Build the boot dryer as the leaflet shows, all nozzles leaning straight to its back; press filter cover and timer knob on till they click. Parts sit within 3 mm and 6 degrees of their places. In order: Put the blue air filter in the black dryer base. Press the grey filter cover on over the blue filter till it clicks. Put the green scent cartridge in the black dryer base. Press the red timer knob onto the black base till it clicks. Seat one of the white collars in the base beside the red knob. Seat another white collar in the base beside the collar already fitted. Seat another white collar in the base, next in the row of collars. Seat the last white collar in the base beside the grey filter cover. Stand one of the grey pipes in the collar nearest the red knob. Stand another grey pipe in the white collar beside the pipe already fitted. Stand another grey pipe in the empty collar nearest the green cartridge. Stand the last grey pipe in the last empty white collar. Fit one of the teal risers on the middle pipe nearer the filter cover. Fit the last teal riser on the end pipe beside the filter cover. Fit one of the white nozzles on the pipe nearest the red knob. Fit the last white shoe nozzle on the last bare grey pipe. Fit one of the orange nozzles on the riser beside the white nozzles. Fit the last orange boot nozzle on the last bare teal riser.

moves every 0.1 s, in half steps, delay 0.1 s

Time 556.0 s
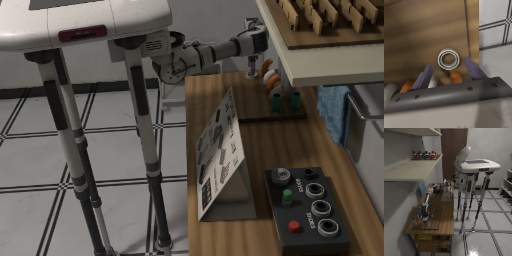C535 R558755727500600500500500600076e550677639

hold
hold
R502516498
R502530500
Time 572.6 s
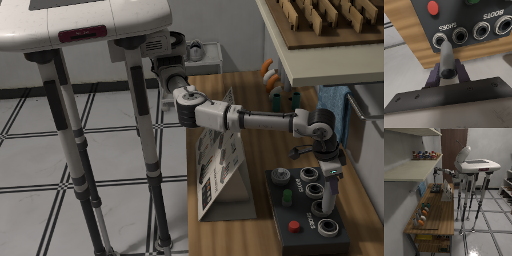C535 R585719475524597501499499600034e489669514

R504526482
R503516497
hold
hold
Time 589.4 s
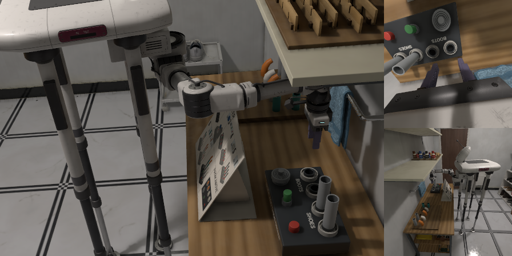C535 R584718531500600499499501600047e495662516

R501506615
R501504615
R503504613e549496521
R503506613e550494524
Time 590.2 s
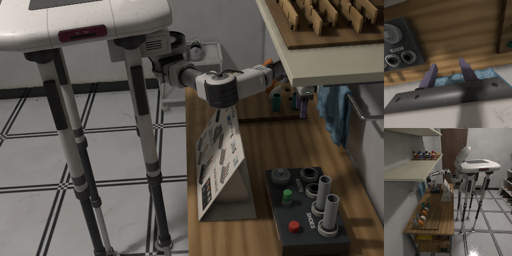C535 R584720582500600499499501600053e516660526

R506506612
R506506612
R505504614e566500560
R507504614e567496568
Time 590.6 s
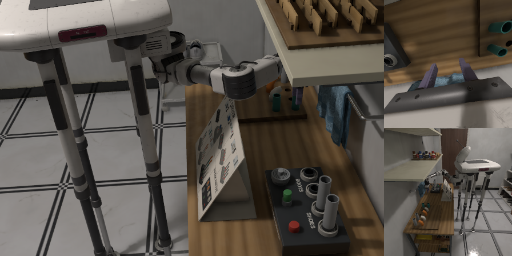C535 R585721603500600499499501600053e527660535

R508504612e563496574
R508506612e561502577
R509506613e557504583
R509506613e554504588
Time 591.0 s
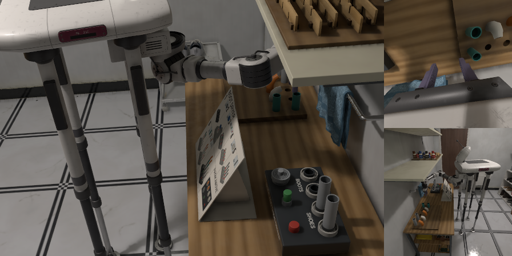C535 R587722627500600499499501600053e540660550

R509506613e549506591
R509504613e543508592
R509506613e538508597
R512506611e532508602
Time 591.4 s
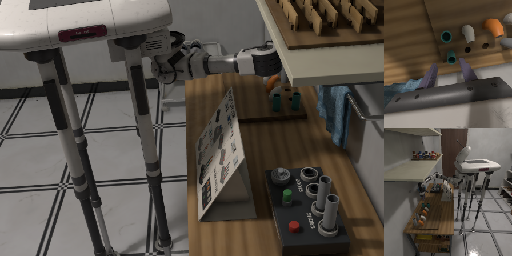C535 R589723651500600499499501600053e551661569

R514506612e526510604
R513506614e519510607
R513506614e512512609
R514504612e506512612
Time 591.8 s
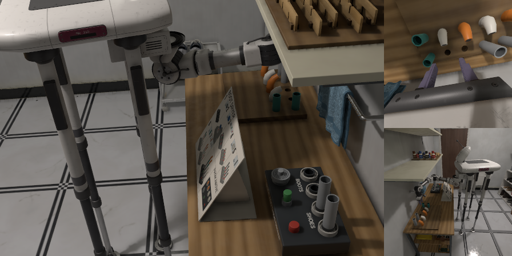C535 R592725674500600499499501600053e557663591

R514508612e497516614
R515512608e490520617
R515520596e484522607
R513526579e481522592
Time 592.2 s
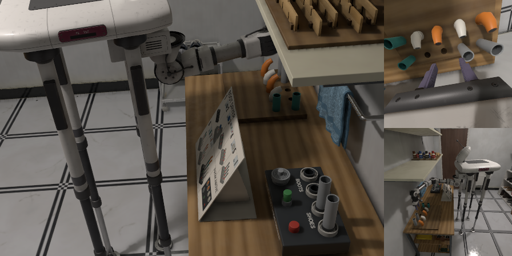C535 R594726698500600499499501600053e556666616

R507530549
R505528524
R505518505
hold
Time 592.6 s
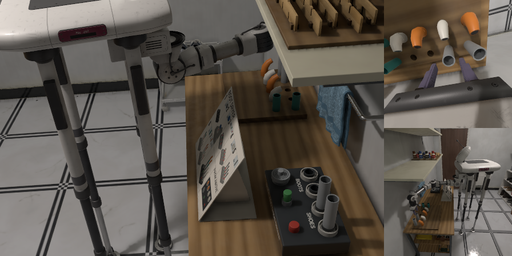C535 R596732709500600499499501600053e553671630

hold
R500498500
hold
hold
R500516500
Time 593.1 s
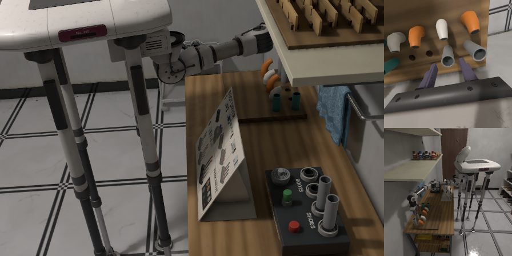C535 R596733709500600500499500600053e553671630

R500532500
R500548500
R500554500
R500544500
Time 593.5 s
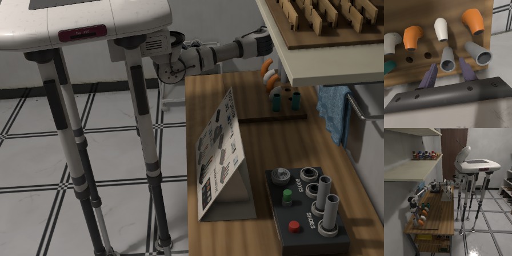C535 R596740709500600500499500600053e554674630

R500530500500500500471
R500514500e500500502
R500508500
hold
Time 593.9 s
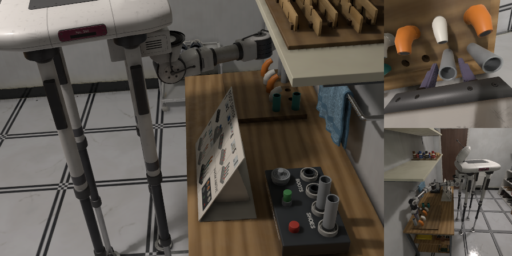C535 R596745709500600499499501600042e553678630

R500502500
hold
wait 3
R500480500
R500456500
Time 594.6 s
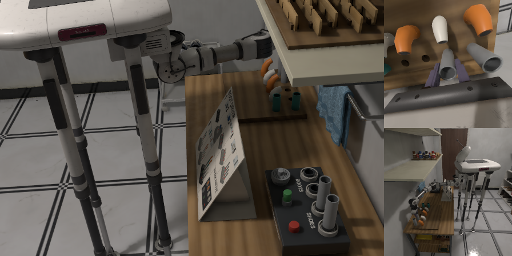C535 R596745709500600500499500600034e553677630

R500426498
R500410492
R497402475
R493408457
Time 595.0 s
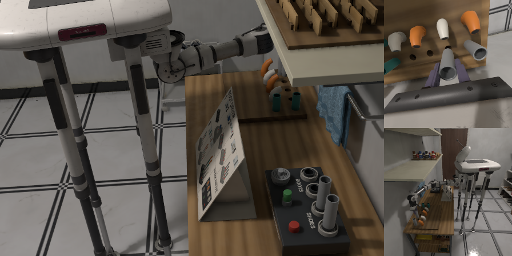C535 R596730708501600500499500600034e554671629

R493426433e510456426
R489446413e510462408
R488470397e508474391
R487484393e505480388
